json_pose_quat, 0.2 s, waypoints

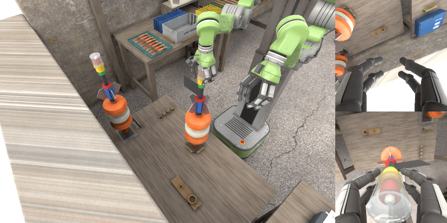R 649 0 635, 0 1 -100, -11 -99 -1, 44, tips 19 -30 147, 18 29 146, -18 30 146, -18 -30 147. L 682 259 707, 56 6 -83, 32 91 27, 35, tips 18 26 147, 18 -25 147, -18 -25 146, -18 25 146. Base. Camera 1180 459 1235, -36 -52 -77, -78 62 -6
{"right": {"position": [0.649, 0.000, 0.635], "rotation": [0.005, -0.998, 0.055, 0.001], "gripper": 0.044, "thumb": [0.019, -0.030, 0.147], "index": [0.018, 0.029, 0.146], "middle": [-0.018, 0.030, 0.146], "ring": [-0.018, -0.030, 0.147]}, "left": {"position": [0.682, 0.259, 0.707], "rotation": [0.280, 0.195, 0.936, 0.089], "gripper": 0.035, "thumb": [0.018, 0.026, 0.147], "index": [0.018, -0.025, 0.147], "middle": [-0.018, -0.025, 0.146], "ring": [-0.018, 0.025, 0.146]}, "base": [0.000, 0.000, 0.000]}

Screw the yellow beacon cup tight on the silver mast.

{"right": {"rotation": [0.004, -0.990, -0.140, 0.002], "index": [0.018, 0.030, 0.146], "ring": [-0.018, -0.031, 0.147]}}
